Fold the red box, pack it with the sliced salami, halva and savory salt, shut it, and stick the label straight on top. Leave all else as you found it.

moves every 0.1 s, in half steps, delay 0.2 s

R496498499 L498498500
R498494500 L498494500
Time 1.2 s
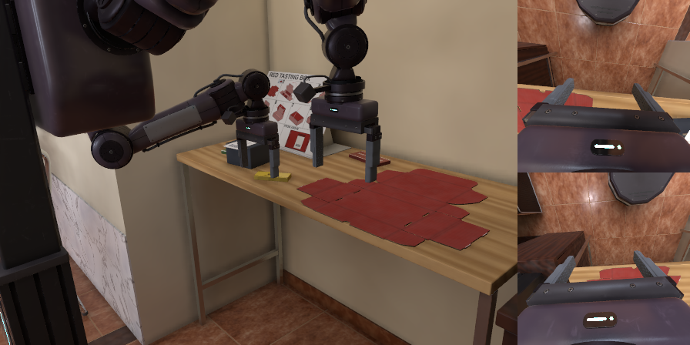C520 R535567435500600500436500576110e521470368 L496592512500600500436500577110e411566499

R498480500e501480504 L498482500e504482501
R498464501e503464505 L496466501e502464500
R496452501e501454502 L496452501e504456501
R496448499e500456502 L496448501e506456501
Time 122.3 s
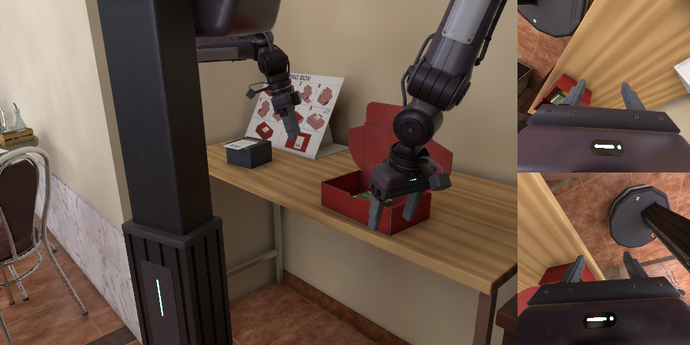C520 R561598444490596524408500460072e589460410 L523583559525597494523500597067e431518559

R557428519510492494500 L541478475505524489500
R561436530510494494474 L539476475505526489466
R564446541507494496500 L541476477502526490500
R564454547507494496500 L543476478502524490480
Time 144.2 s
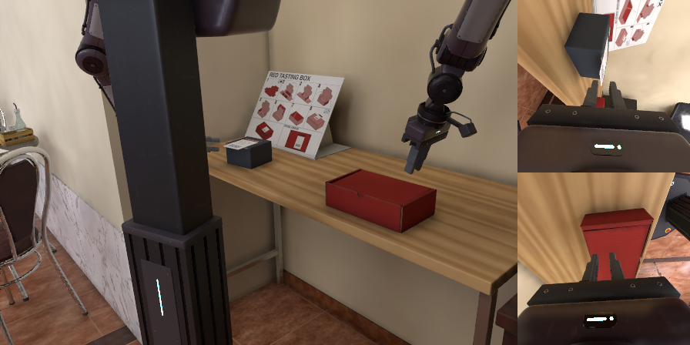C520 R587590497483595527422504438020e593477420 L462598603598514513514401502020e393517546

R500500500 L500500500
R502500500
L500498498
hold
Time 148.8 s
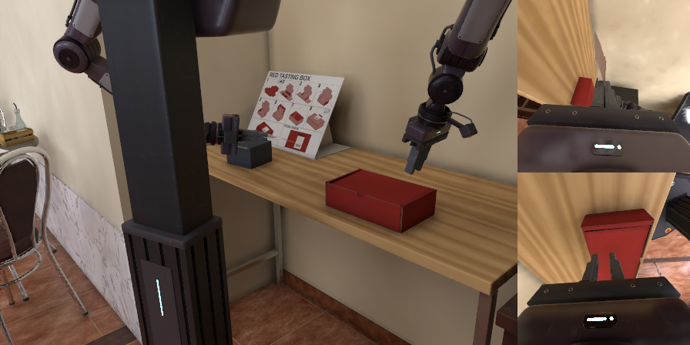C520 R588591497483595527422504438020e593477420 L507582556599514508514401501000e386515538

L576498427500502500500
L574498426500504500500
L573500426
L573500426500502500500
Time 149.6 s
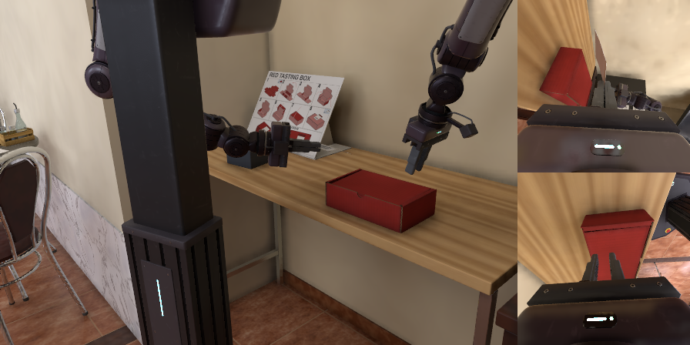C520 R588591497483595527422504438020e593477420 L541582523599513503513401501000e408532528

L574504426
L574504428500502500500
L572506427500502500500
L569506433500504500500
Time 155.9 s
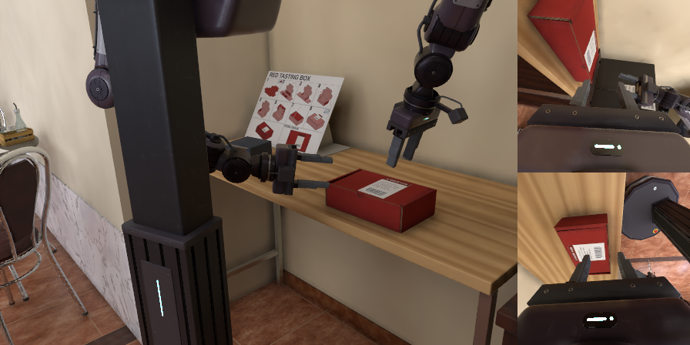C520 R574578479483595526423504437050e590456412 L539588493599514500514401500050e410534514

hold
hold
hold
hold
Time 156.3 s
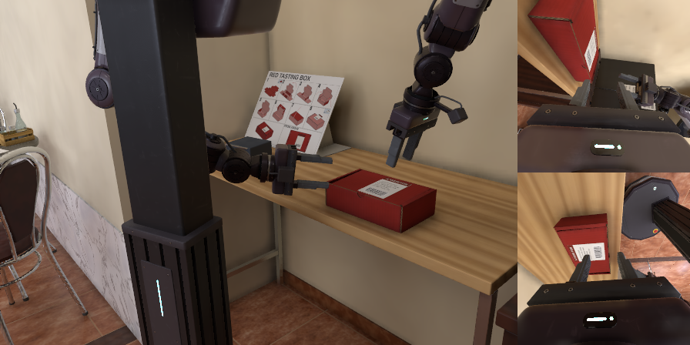C520 R574578479483595526422504437050e590456412 L538588493599514500514401500050e410534514

hold
hold
hold
hold
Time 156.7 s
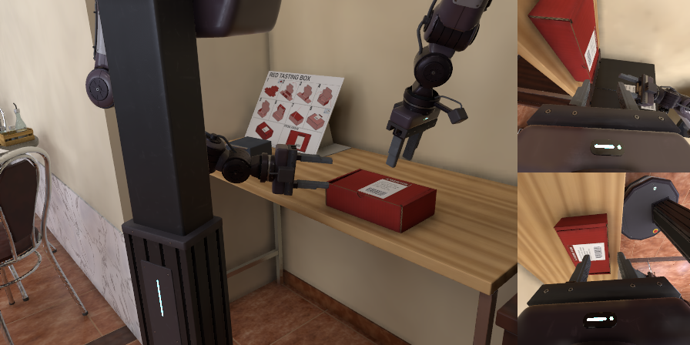C520 R574578479483595526422504437050e590456412 L538588493599514500514401500050e410534514

done
